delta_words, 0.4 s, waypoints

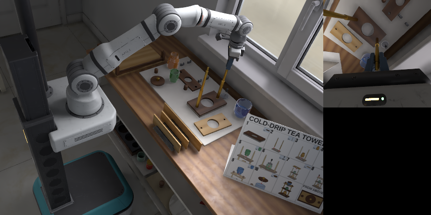R 430 873 1168, 0 100 0, 15 0 99, 11. Base. Camera 1884, 8 71 69, 99 -11 0

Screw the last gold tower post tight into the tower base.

R down 1 cw 54 close 11 B500500500
